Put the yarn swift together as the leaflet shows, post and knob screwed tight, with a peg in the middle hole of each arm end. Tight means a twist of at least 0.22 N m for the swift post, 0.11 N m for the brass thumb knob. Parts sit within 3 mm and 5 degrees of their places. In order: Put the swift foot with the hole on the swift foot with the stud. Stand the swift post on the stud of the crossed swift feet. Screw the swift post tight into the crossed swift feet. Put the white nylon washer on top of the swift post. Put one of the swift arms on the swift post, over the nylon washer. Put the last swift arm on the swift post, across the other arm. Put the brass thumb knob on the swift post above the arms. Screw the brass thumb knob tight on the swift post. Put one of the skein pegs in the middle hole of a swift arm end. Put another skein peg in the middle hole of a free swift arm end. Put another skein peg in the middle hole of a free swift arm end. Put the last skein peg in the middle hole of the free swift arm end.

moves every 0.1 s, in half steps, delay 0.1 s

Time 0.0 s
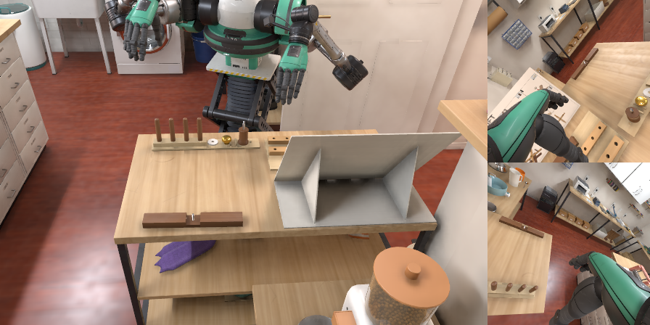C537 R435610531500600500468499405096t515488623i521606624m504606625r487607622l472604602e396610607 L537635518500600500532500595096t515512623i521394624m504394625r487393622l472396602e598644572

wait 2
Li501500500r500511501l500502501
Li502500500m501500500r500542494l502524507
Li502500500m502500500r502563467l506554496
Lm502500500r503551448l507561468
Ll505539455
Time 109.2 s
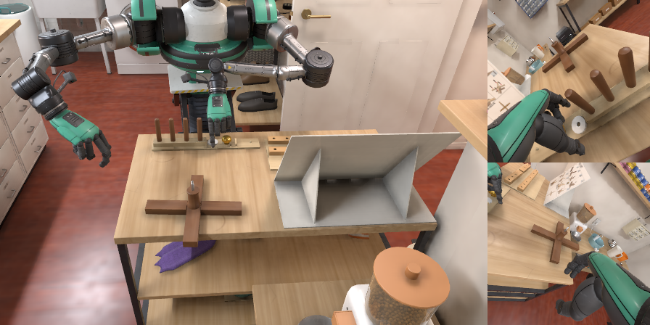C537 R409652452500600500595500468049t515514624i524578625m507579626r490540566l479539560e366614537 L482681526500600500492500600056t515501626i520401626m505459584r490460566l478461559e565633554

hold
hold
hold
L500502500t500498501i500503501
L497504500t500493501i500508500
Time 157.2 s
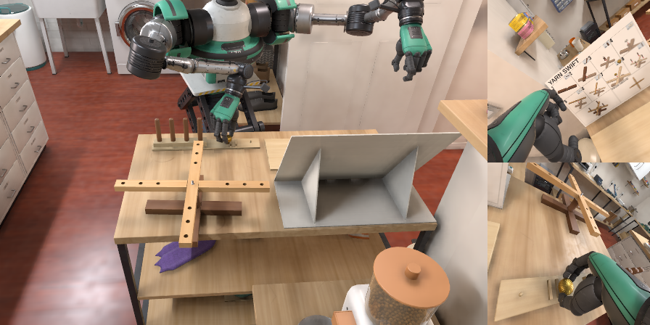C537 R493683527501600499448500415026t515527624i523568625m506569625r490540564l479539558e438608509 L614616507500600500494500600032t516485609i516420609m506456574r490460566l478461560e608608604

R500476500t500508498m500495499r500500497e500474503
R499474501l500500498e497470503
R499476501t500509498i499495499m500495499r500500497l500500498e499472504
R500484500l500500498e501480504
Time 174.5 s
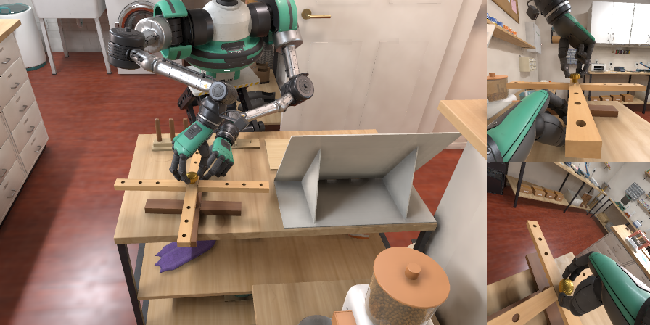C537 R473659446500600500426500433029t516526624i524568626m506571626r490543556l478542551e421603512 L476682472446563444466544583004t515462624i524443626m506443625r490460566l478461560e555665578

R499500501501392499500m500503499r500498506l500498505
R499502501500392497500r500496505l500499504
R499502501500392497500t500498500r500498505l501499506
R497500500500398497500r500501503
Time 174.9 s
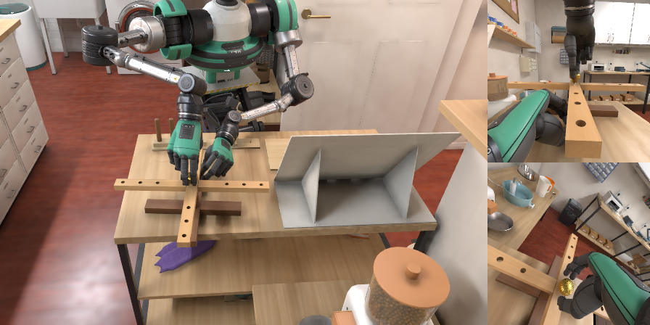C537 R473659447499600500499500400039t515520624i524575626m506575625r490541561l478540554e402605519 L476682472446563444466544583004t515462624i524443626m506443625r490460566l478461560e555665578

R497498497500406497500r500501503l501499504e471512519
R497500497501412496500r500500502l500500502 Lt493512502
R497500497503414497500
R496500496501414499500r500499501
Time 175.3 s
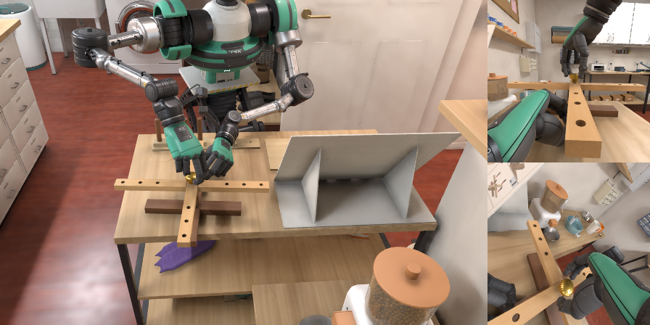C537 R473659448499600500572500430040t515519624i524575626m506575625r490541565l479539559e396609523 L476682472446563444466544583004t515462624i524443626m506443625r490460566l478461560e555665578

R499500496501408499500
R500502497503398497500
R500502497503394497500
R500502497500398497500 Lt493513502
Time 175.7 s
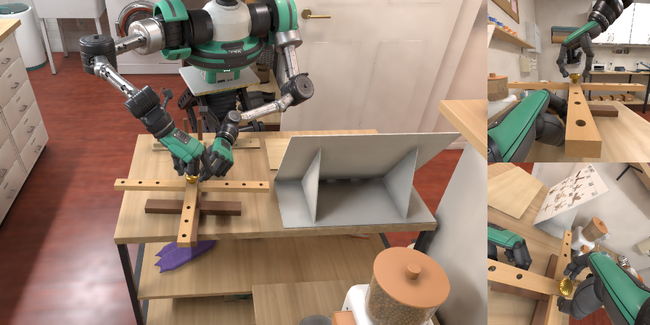C537 R472659447499600500600501495041t515519624i524575626m506575625r490540566l478539559e409613515 L476682472446563444466544583004t515462624i524443626m506443625r490460566l478461560e555665578

R500502500501418499500
R500500500503458500500
hold
hold
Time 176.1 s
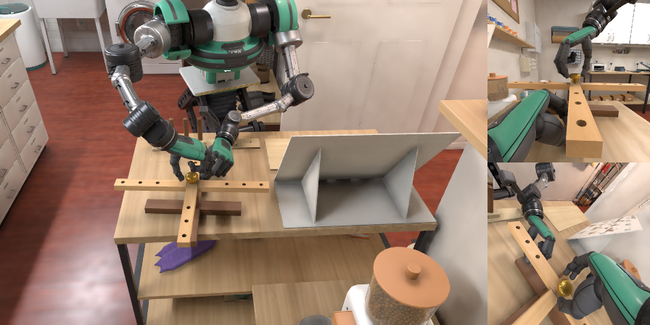C537 R472659447501600500591499541041t515519624i524575626m506575625r490540566l478539559e422614510 L476682472446563444466544583004t516463624i524443626m506443625r490460566l478461560e555665578

hold
hold
hold
R500502497
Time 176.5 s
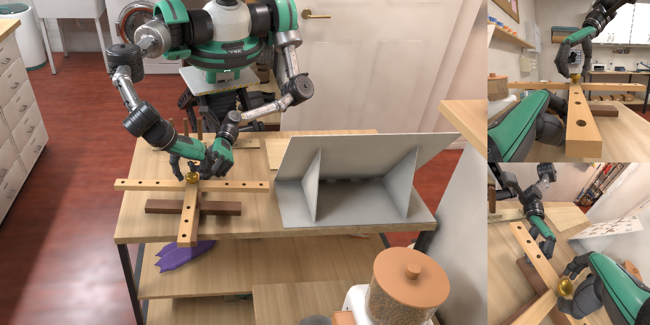C537 R472659447500600500591500541041t515519624i524575626m506575625r490540566l478539559e422614510 L476682472446563444466544583004t516463624i524443626m506443625r490460566l478461560e555665578

hold
hold
R500502500
hold
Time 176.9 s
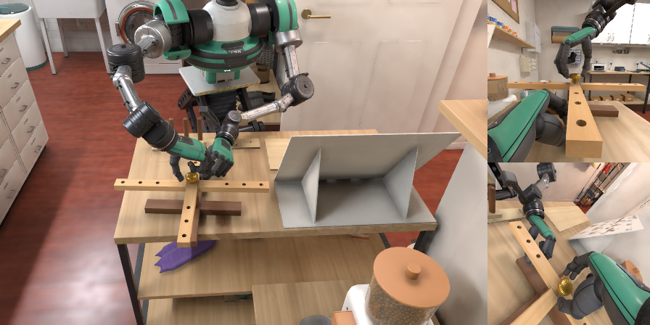C537 R472659447500600500591500541041t515519624i524575626m506575625r490540566l478539559e422614510 L476682472446563444466544583004t516463624i524443626m506443625r490460566l478461560e555665578

Rt500501501i499497500m500499501
Rt500507501i499494500m500493501
R499500499500504500500t500506500
R499500499500506500500t500505500i500494500m500494500
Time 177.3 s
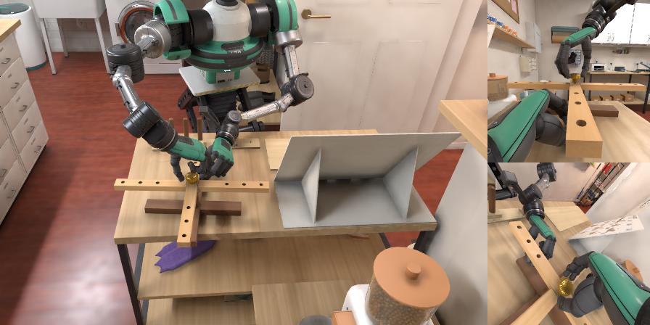C537 R472659447500600500591500540033t515523625i523571626m506571626r490540566l478539559e422614510 L476682472446563444466544583004t516463624i524443626m506443625r490460566l478461560e555665578

R499502499500508500500t500503499i500498499m500498499
R499502499500512500500t501515496i500493498m500492497r500500499l500500499
R499500499500520500500t503528490i499487496m499487494r500500497l501500497
R500500500500552500500t504532488i498484495m499484493e433492524
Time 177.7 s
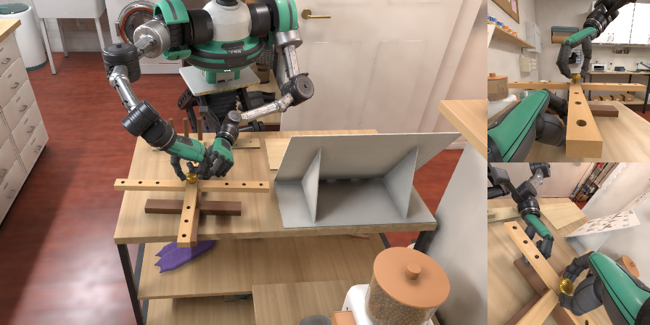C537 R472659447500600500594500533025t515527624i524567625m507568625r490540565l478539559e419614511 L476682472446563444466544583004t516463624i524443626m506443625r490460566l478461560e555665578

R500500500499586501500t504530489i498486496r500500497
R500498500499598501500i498486496r500500497l501500498
R500498500500598500500t503526491i498487497m500486495l500500498
R501500499499596499500t502523492i498488497m500488496r500500497l500500498
